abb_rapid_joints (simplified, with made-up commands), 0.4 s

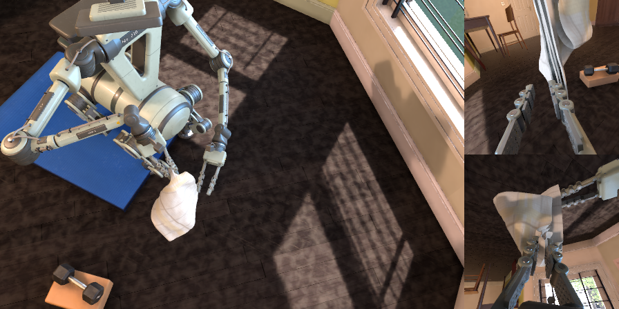R joints 72 75 -64 132 63 -81 -99, 527 -284 595, 56 -2 -83, 35 91 22, 10. L joints 37 16 -65 78 101 -18 -64, 588 -191 389, 35 -91 -24, -93 -36 0, 28. Torso joints 11. Camera 1000 -649 1728, -27 42 -87, 80 60 4
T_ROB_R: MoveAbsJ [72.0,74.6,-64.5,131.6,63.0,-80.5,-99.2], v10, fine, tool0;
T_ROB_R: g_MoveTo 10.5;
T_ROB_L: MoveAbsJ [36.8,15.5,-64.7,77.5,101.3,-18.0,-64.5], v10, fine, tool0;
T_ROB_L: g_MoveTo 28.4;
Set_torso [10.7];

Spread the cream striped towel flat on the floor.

T_ROB_R: MoveAbsJ [71.9,74.7,-64.5,131.7,62.8,-80.4,-99.3], v10, fine, tool0;
T_ROB_R: g_MoveTo 6.0;
T_ROB_L: MoveAbsJ [32.5,15.7,-64.8,84.2,64.9,-12.3,-30.1], v80, fine, tool0;
Set_torso [11.6];
